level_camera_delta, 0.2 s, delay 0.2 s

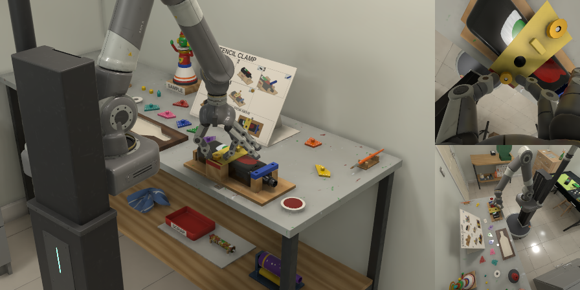R -7 852 1653, 0 100 0, 99 0 -12, 33, tips 0 -29 176, 30 125 157, 0 26 178, -30 125 157. Base. Camera 950, 0 45 89, 100 1 0

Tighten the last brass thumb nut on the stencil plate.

R500501500500500500491t500501500i500499501m500492500r500499500 B500500500
